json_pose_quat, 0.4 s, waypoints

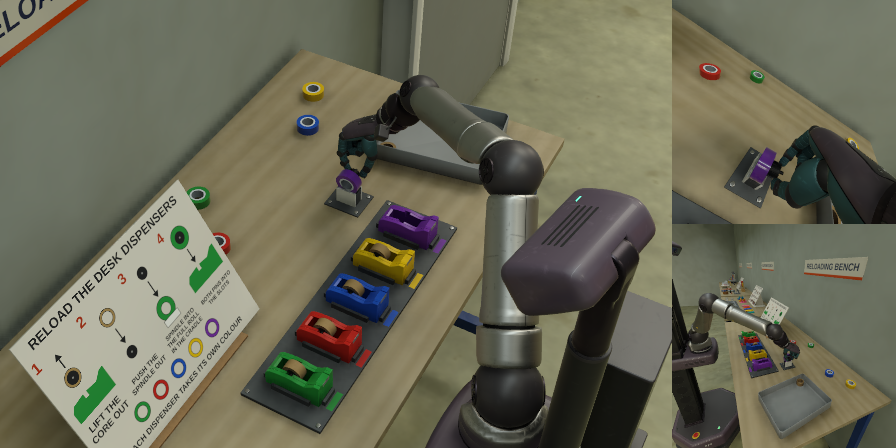R 552 -385 70, -1 12 -99, 100 2 -1, 10, tips 15 29 125, 15 64 125, 7 44 64, -10 43 57, -22 41 53. Base. Camera -155 934 1440, 35 -61 -72, -87 -50 0
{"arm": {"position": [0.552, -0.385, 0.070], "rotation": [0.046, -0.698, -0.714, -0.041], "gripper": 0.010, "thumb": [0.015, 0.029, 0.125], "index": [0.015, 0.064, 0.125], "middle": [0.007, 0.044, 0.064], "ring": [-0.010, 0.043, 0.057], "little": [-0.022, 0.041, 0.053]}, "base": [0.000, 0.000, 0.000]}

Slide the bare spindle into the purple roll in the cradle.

{"arm": {"position": [0.552, -0.380, 0.062], "rotation": [0.121, -0.689, -0.705, -0.116], "gripper": 0.000, "thumb": [0.016, 0.037, 0.123], "index": [0.016, 0.058, 0.124], "little": [-0.021, 0.041, 0.053]}}
